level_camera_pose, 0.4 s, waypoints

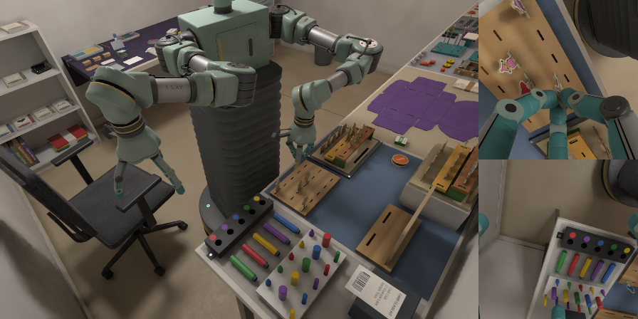R -250 474 455, 0 100 0, 85 0 53, 142, tips 0 -82 147, 71 41 147, -71 41 147. L 148 666 703, -4 100 3, -71 -5 70, 0, tips 0 10 146, 5 -4 146, -6 -4 146. Base. Camera 781, -6 68 73, 100 9 0
R437618364500600500585500553142t500500500i500500500m500500500 L537666426496600503429495570000t500500500i500500500m500500500 B500500500

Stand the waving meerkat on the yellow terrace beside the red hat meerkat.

R438618364500600500585500553142 L570657447496600504429495570006t500486492i482511487m518511488
